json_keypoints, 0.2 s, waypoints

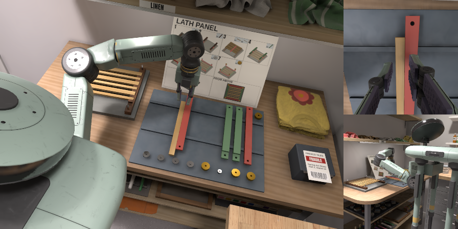R 687 -206 895, 0 0 -100, 9 -100 0, 25. Base. Camera -45 -306 1682, 62 12 -77, 28 -96 8
{"arm": {"points": [686.5, -206.1, 1014.7, 684.9, -183.8, 894.7, 689.0, -228.9, 894.8]}, "base": [0.0, 0.0, 0.000]}

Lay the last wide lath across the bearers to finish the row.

{"arm": {"points": [663.5, -203.8, 1006.7, 662.1, -181.5, 886.7, 666.0, -226.7, 886.8]}, "base": [0.3, -0.2, 0.000]}
